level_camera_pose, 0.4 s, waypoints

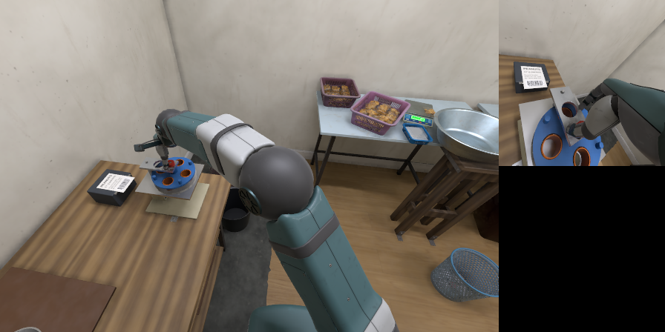R -289 517 524, -16 98 -8, -46 0 89, 24, tips 17 19 125, 15 72 125, 6 44 74. Base. Camera 729, 0 72 69, 100 0 0
R428629381484598492454500589024t500500500i500500500m500500500 B500500500

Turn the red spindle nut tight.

R434629375484598492454500589021t500503500i500499500m500499500
